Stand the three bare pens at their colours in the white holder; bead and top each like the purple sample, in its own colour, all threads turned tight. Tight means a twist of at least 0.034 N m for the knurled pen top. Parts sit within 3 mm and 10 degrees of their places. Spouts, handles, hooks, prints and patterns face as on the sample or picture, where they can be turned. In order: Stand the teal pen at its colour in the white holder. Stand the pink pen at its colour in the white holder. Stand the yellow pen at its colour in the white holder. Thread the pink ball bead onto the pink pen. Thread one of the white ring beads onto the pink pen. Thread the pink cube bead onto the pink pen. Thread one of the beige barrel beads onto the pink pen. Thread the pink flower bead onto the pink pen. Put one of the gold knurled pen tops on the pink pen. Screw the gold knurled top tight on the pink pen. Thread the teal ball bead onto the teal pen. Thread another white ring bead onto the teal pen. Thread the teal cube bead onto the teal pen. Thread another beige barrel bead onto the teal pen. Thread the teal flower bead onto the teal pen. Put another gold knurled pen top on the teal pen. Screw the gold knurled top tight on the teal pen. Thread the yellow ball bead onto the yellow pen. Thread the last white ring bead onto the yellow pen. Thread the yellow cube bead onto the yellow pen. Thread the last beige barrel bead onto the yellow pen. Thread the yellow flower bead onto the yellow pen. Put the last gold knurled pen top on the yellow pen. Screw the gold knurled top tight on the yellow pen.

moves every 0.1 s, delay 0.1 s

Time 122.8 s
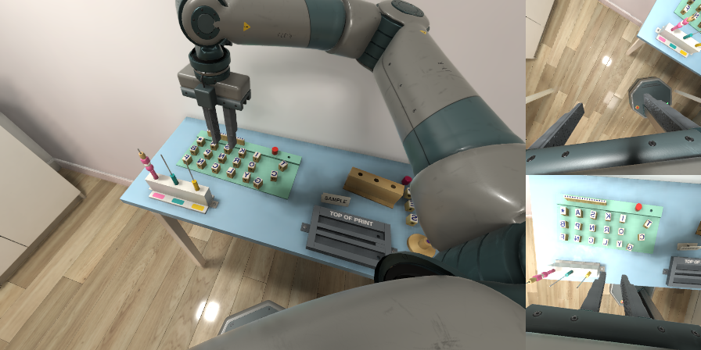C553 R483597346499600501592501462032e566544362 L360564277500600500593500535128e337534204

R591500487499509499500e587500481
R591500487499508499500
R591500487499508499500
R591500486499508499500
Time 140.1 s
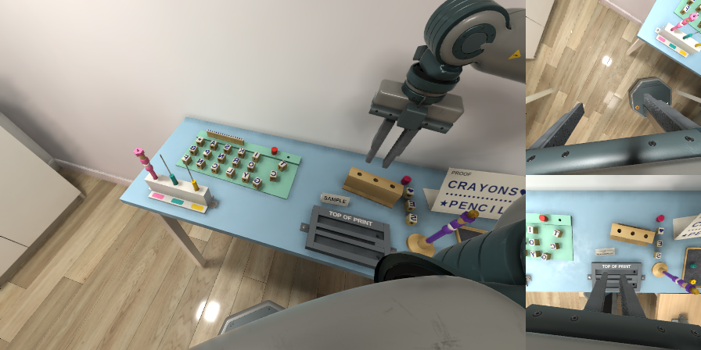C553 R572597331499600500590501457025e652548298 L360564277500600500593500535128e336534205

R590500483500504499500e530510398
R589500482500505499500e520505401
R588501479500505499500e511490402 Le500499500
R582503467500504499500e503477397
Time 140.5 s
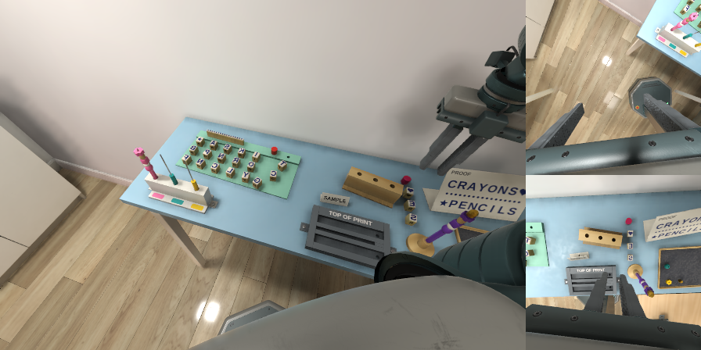C553 R601597326499600500588501453025e661550265 L360564277500600500593500535128e336534205

R576506453500504499500e494474394
R570511443500504499500e486483398
R565519439500504499500e480496403
R560530440500504499500e476508413
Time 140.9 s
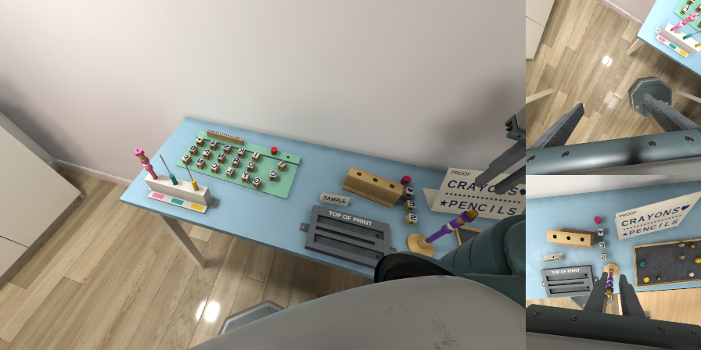C553 R626600312499600500586501449025e658544231 L360564277500600500593500535128e336534205

R555540443500504499500e474517423
R550551447500504499500e474522435
R544558452500504499500e475525446 Le500499499
R536556460500503499500e478523459
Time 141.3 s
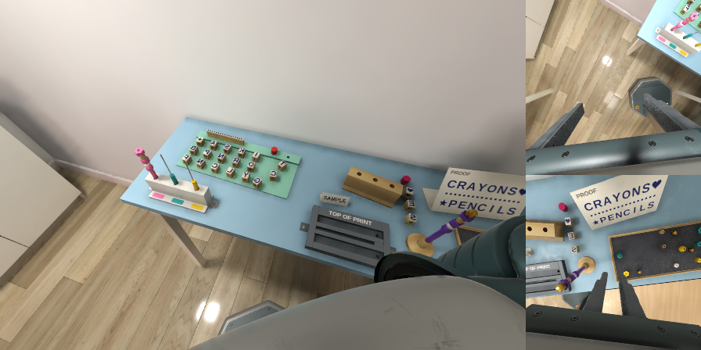C553 R644614294499600500583501445025e650551208 L360564277500600500594500535128e336534205

R528550469e484518472 Le500502502
R522543475500502499500e490490484
R521544477e495468492
R521548477e500455502
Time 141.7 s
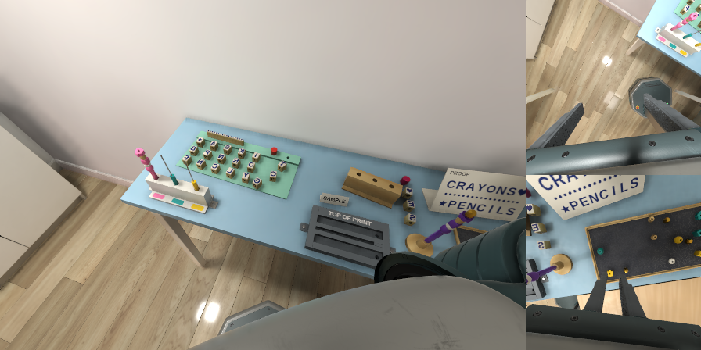C553 R653630284499600500582501443025e645550200 L360564277500600500593500535128e336534206

R519550479500501499500e504460510
R514543485e507471516
R508530491e506482514
R503516496e504490509
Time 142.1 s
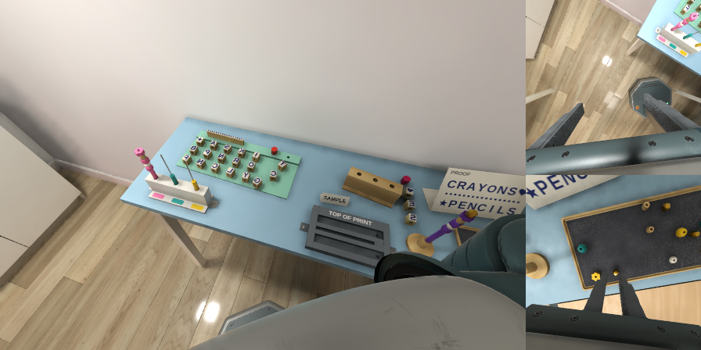C553 R659645278500600500581500442025e647541203 L360564277500600500593500535128e336534206

hold
R500501499
L500500499
hold
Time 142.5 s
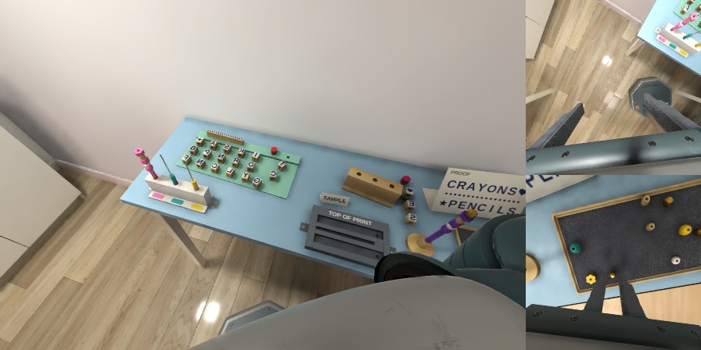C553 R659649277500600500581500442025e648538205 L360564277500600500594500535128e336534206

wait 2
R499500500
hold
R499500500
hold
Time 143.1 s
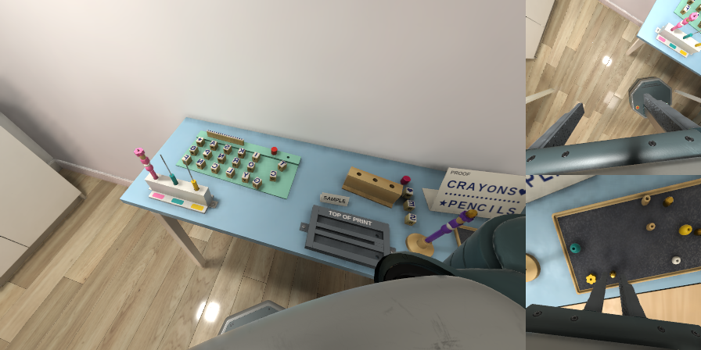C553 R659649277500600500581500442025e648539205 L360564277500600500593500535128e336534206

R500500500
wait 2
R500505500e502499504
R500511500e504497508
R500517500e507493515
R501518500e508489518
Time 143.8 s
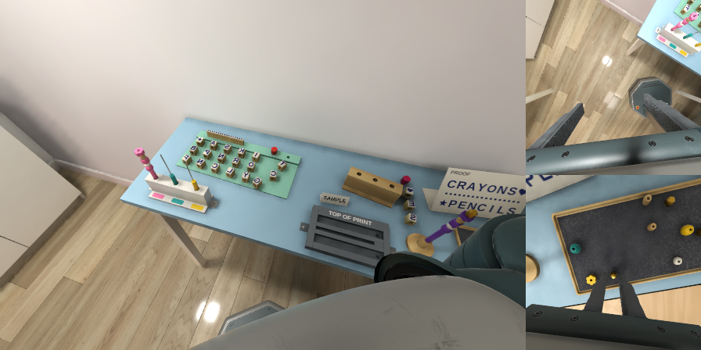C553 R659651278500600500581500442025e649538208 L360564277500600500593500535128e336534206

R500515500e508488520
R500512499e506490516
Re504493511
hold
